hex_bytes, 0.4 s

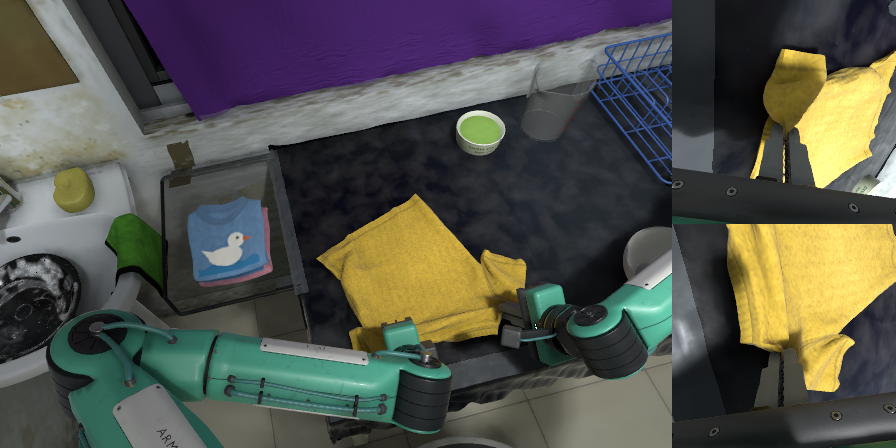R 253 746 278, -26 82 51, -20 -56 80, 2. L 62 747 232, -4 82 57, -21 -56 80, 3. Base. Camera 1536, -5 85 53, 100 6 0

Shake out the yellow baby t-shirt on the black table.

80177B8097EE7E07EEFD780477280C7F2810816F80800800800
